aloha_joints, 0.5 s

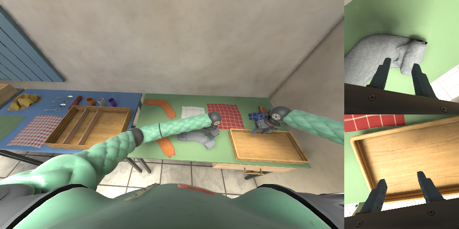R joints -4 84 -25 113 71 -66 29, 521 -598 962, 0 0 -100, 0 -100 0, 58. L joints 41 2 -77 90 47 -93 23, 532 -282 878, -10 -7 -99, -83 -55 13, 40. Torso joints 915. Base. Head 0 52. Camera 136 -9 1667, 61 0 -79, 0 -100 -1
[0.711, 0.034, -1.352, 1.571, 0.814, -1.631, 0.405, 0.37, -0.072, 1.458, -0.434, 1.980, 1.235, -1.160, 0.503, 0.53, 0.915, 0.000, 0.000, 0.000, 0.000, 0.907]

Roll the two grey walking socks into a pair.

[0.740, -0.013, -1.472, 1.581, 0.637, -1.706, 0.517, 0.37, -0.071, 1.457, -0.434, 1.981, 1.235, -1.161, 0.503, 0.53, 0.915, 0.000, 0.000, 0.000, 0.000, 0.907]
